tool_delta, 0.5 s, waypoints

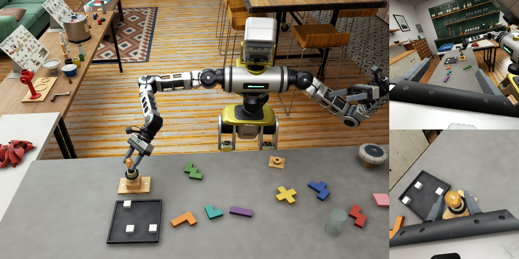R -306 943 925, -53 68 -50, -68 1 73, 46. L 542 683 1009, -98 7 -17, -13 43 89, 110. Base. Camera 1088, -2 64 77, 100 3 0

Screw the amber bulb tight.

R502499499504445493500 L500500500 B500500500
